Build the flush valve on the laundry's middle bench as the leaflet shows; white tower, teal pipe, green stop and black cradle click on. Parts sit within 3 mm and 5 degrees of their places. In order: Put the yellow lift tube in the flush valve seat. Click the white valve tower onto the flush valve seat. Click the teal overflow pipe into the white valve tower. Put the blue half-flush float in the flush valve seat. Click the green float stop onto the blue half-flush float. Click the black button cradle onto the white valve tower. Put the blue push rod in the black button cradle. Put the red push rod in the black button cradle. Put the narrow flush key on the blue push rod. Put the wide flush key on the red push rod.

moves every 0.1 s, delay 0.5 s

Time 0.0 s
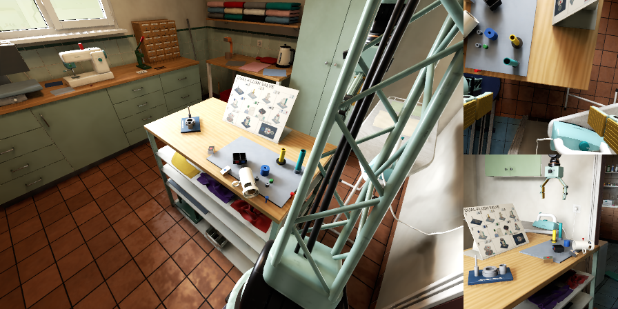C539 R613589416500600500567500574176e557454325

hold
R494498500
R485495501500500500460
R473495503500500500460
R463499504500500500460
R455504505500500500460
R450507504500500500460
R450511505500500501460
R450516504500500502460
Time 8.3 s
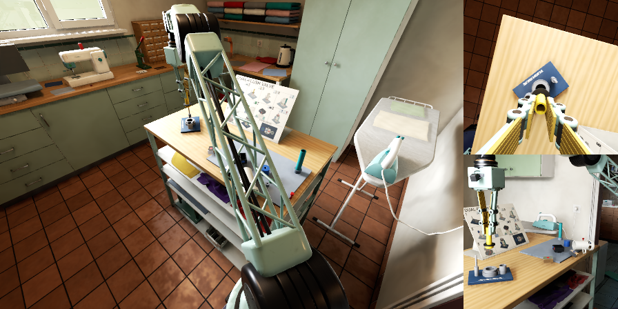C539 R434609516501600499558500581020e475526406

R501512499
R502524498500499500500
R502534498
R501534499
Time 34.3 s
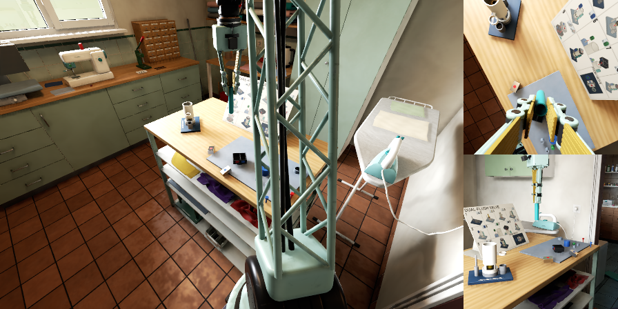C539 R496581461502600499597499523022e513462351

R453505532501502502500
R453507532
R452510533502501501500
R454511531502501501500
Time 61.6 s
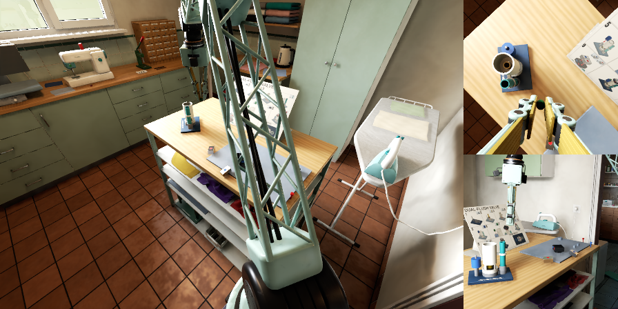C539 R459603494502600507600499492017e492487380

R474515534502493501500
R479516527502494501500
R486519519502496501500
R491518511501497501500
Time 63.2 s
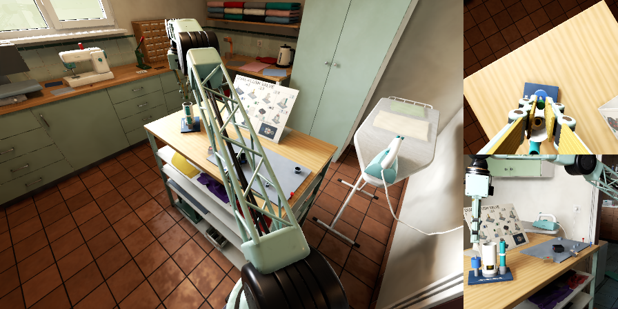C539 R431616529498600508599500516017e474536411

R500510500
R500510500
R500510500
R500508499
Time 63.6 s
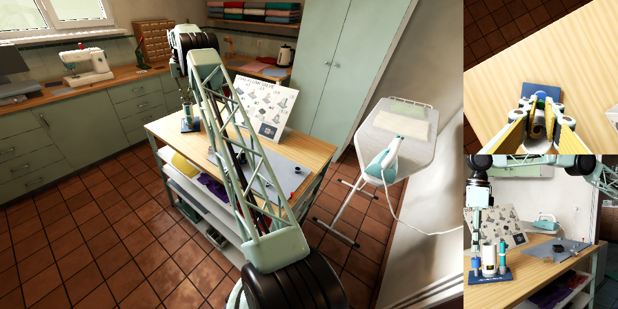C539 R431627529498600508598500517017e474537412

R500508499
R500510499
R500511499
hold
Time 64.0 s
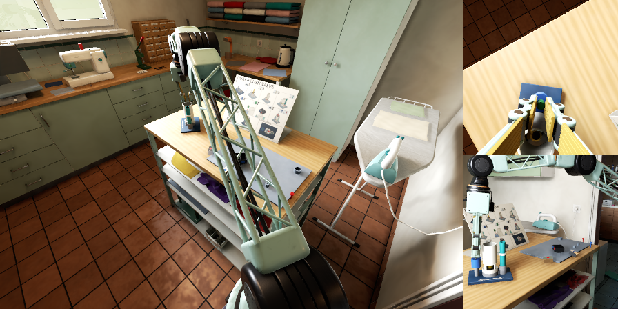C539 R431632529498600509599500517017e474536411

hold
R500506499
R500502499
R500499499
R500498499
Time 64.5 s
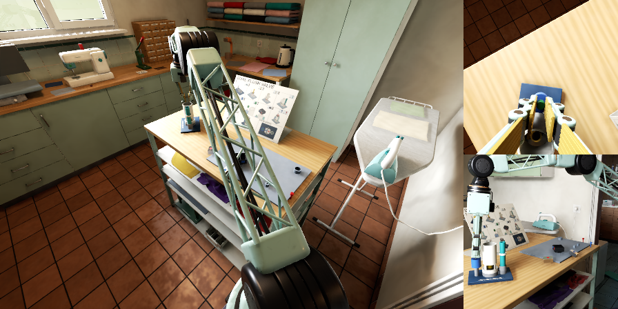C539 R431632529498600509599500517017e474536411

hold
hold
R500499499
R500500499500500500515
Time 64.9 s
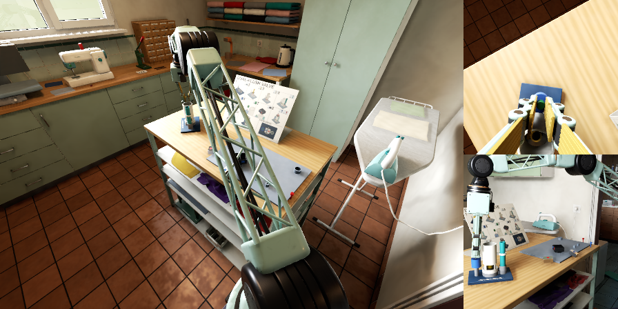C539 R431632529498600509599500517017e474536411

hold
hold
hold
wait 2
R500490500
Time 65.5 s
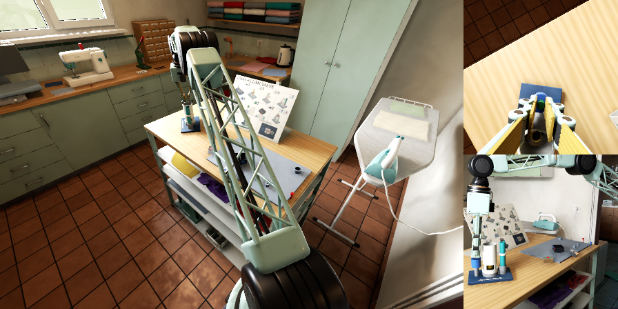C539 R431632529499600509599500517019e474536411

R500478500
R502465498500502500500
R505461494499505500540
R512466484499510500540
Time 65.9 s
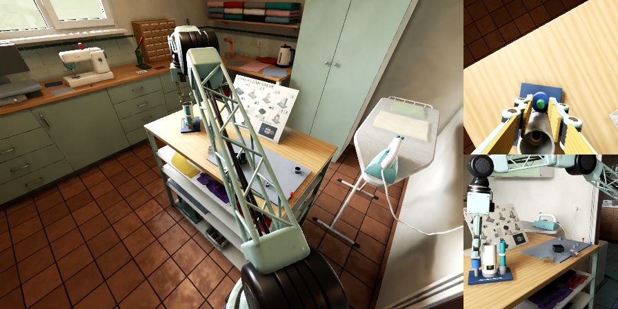C539 R431632529498600509599500517032e474536411

R519475475499514499540
R525482467498517499540
R529486462498519500532
R532489459498519500500
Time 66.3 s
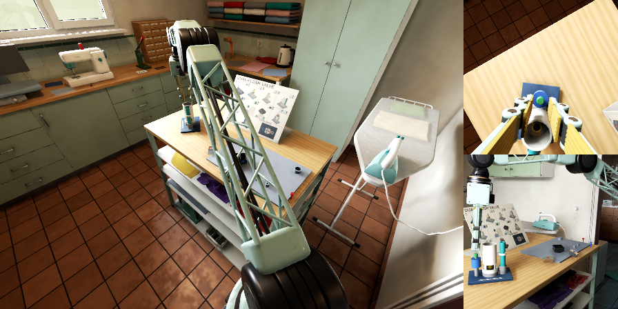C539 R432621528498600509599500515032e474534410

R532490457498519500500
R532494458497519500500
R533496457497519500500
R533497457497518500500
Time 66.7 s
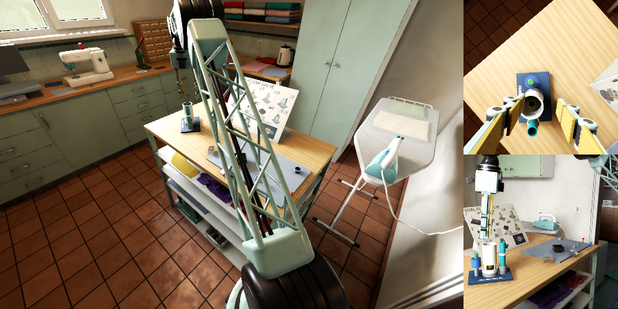C539 R440612517501600508600500493073e479516401

R533499456496518499500
R533500456496519499500
R533502456497519500500
R534503456497519500500
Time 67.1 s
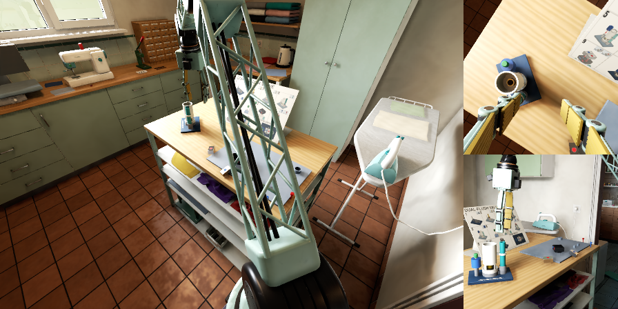C539 R454608499501600508594502465084e487494386

R534504457497519500500
R533506457496519500500
R533507457497519500500
R533510457497519500500
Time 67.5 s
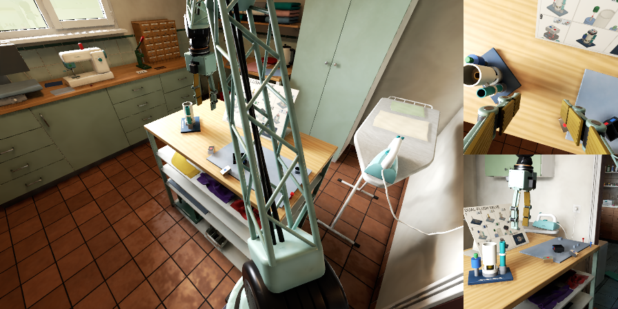C539 R466608482502600506583502444084e496480372

R532511457497518500500
R532514459497518500500
R531517460497519500500
R530522461497519500500
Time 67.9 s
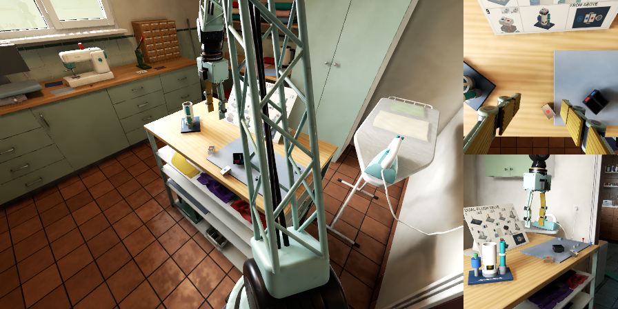C539 R483611461501600504560502420084e504469360

R529526462498518500500
R524530469498516500500
R517532477498513500500
R511531487498508499500
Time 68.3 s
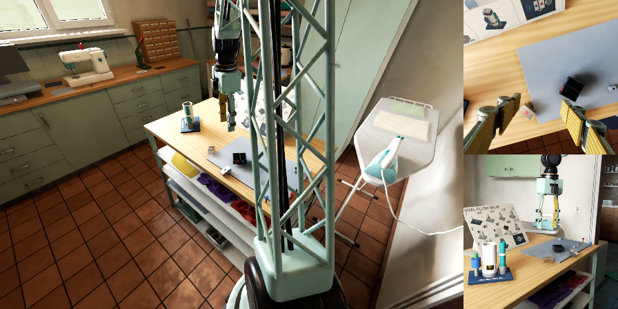C539 R496616443500600502536502407084e511462349

R505526493499505499500
R501518499
R500511500
R500505500
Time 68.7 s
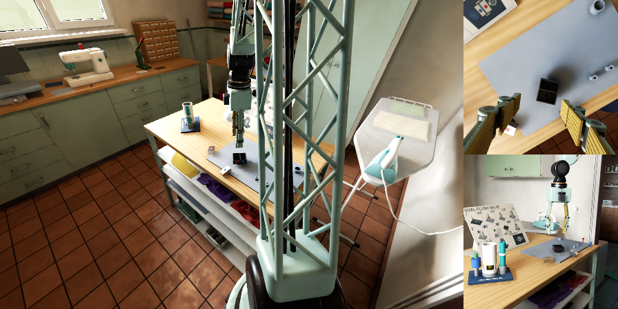C539 R507628428499600501511501401084e517459345

hold
R500500500
R500500500
hold
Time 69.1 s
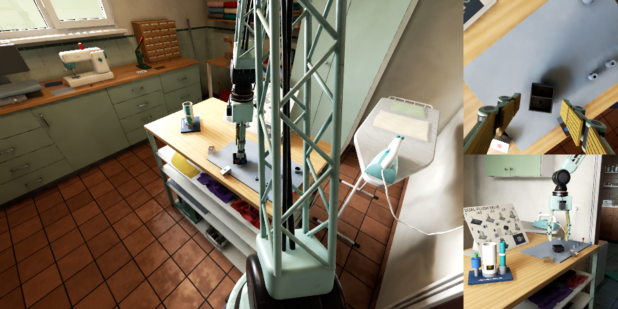C539 R509638425499600500504500400084e517462350

R500505500
R500511499500500499486
R500517499
R500519499
R501518499500499500500
R500514500
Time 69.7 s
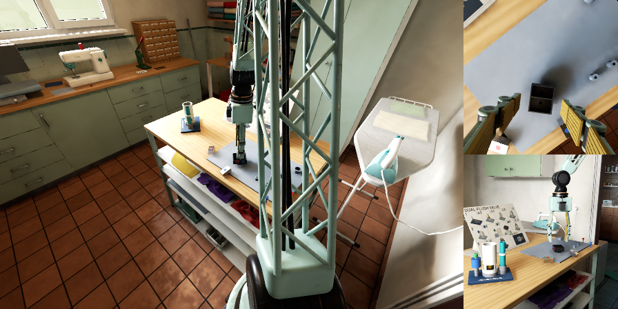C539 R509639425499600500504500400084e517463351

R500509500
R500507500
hold
hold
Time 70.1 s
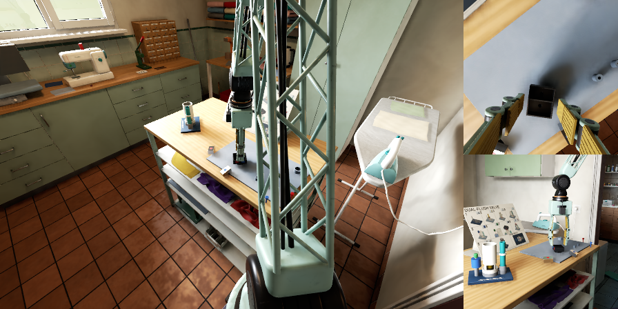C539 R509645425500600500504500400070e516465356

hold
hold
R500500500500500500460
R500500500500500500460
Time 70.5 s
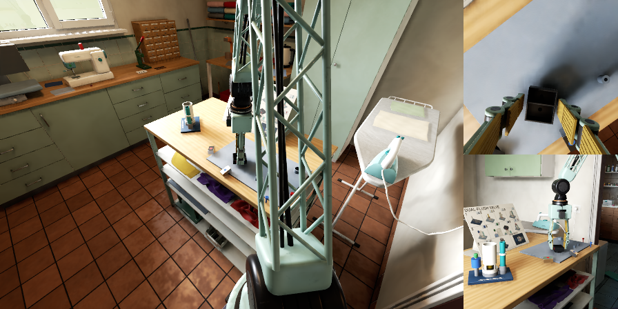C539 R509650425500600500505500400070e516468360

R500500500500500500460
R500500500500500500460
R500500500500500500490
R500493500500500500490
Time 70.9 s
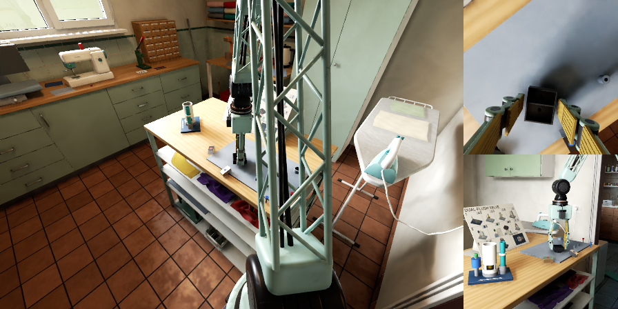C539 R509650425500600500505500400070e516467360

R499483501500500500490
R497471503500497500500
R495462506500494500500
R489458513499491500500
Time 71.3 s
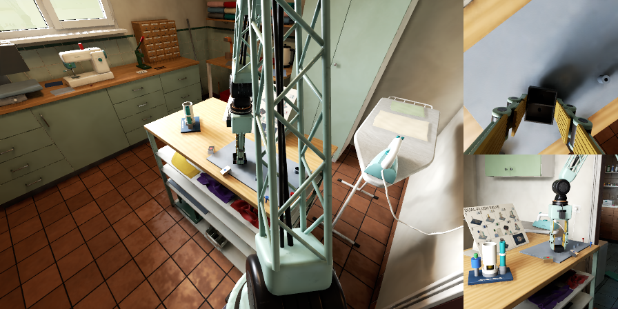C539 R509650425500600500505500400054e516467360

R483458521499487500500
R477463528499485500500
R474466531500483500500
R471472534500482500500
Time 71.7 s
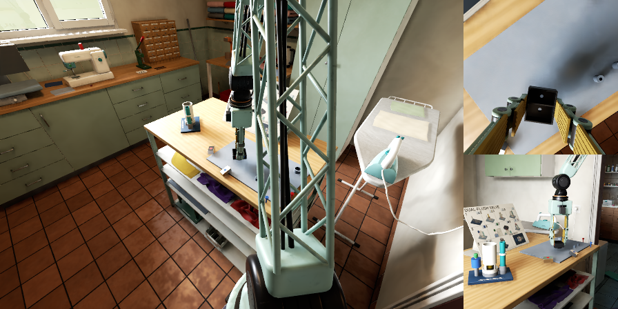C539 R509641426500600500508500400054e516464354

R470477537500482501500
R469481538500482501500
R469484538501481501500
R468486538501481501500
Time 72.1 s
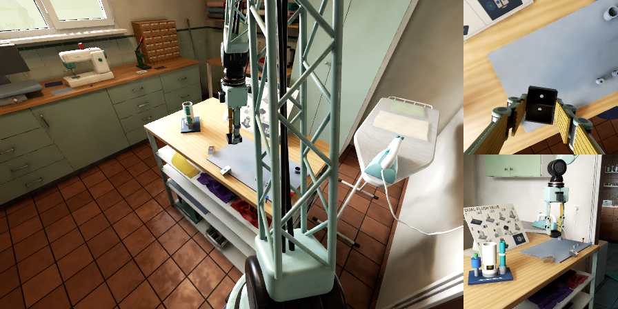C539 R501624435501600500527500404054e514461348

R468488538501482501500
R468490538501482501500
R468492538502481501500
R468494539502481502500
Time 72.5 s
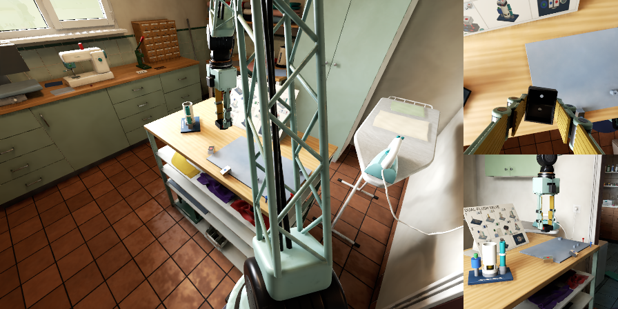C539 R488613450501600499552498415054e509464353

R468495539501482502500
R468496539501482501500
R468497538502481501500
R468498538502481501500
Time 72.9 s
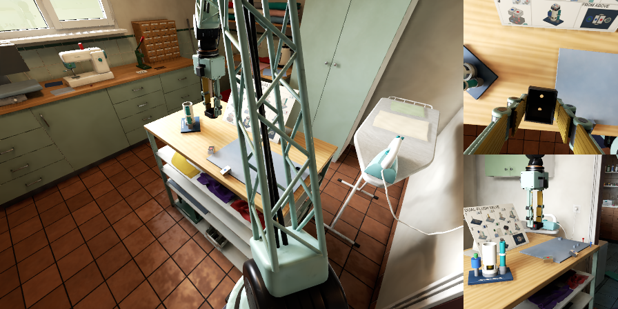C539 R475608466501600498573498432054e502471363

R469499538502482501500
R469502538502482501500
R469503537501482501500
R469504536501481501500
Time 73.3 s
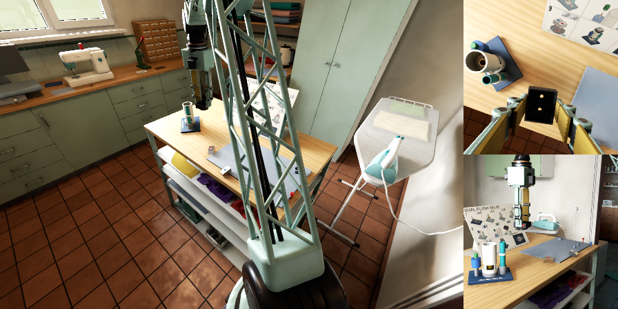C539 R463605480501600498587498451054e494482375

R470506536502481501500
R474507532502483501500
R479509527501485501500
R485511518501489501500
